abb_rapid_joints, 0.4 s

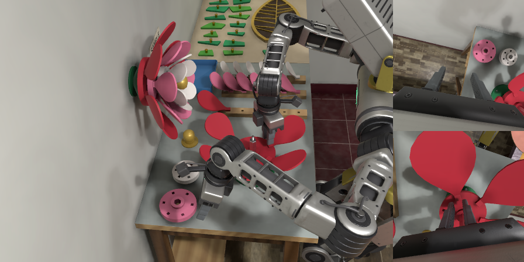R joints 103 3 -92 95 104 -87 -125, 352 68 132, -1 0 -100, -59 81 0, 20. L joints 138 74 -123 101 -86 84 31, 459 412 213, 34 4 -94, 13 -99 0, 60. Torso joints 308. Base. Camera 209 1012 1086, 27 -67 -69, -95 -28 -10
T_ROB_R: MoveAbsJ [103.3,3.4,-92.3,95.2,103.6,-87.4,-124.9], vmax, fine, tool0;
T_ROB_R: g_MoveTo 19.5;
T_ROB_L: MoveAbsJ [138.2,73.6,-123.0,100.6,-85.7,84.1,31.5], vmax, fine, tool0;
T_ROB_L: g_MoveTo 60.0;
Set_torso [307.6];
Set_base [0.0,0.0,0.0];

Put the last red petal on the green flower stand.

T_ROB_R: MoveAbsJ [105.7,6.0,-93.6,95.6,105.2,-86.7,-95.4], vmax, fine, tool0;
